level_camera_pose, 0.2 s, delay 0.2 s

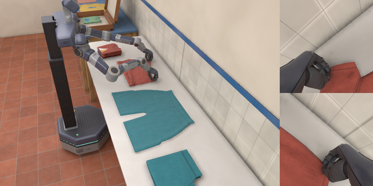R 127 1211 1753, 1 100 0, 94 -1 33, 0, tips 16 42 122, 21 58 124, 4 58 124, -13 56 122, -28 58 110. L 105 1211 2065, 0 100 0, -95 0 -32, 0, tips 16 -43 121, 21 -58 124, 5 -58 124, -13 -56 122, -28 -58 110. Base. Camera 1226, 1 62 79, 100 -1 0
R532803688501600500594499533000t500500500i500500500m500500500r500500500l500500500 L526803766500600500405500468000t500500500i500500500m500500500r500500500l500500500 B500500500

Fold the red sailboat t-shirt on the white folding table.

R531803688500600500594500533000t500506498i500494498m500497499r500498500l500498500 Lt501496499i499504499l500501500
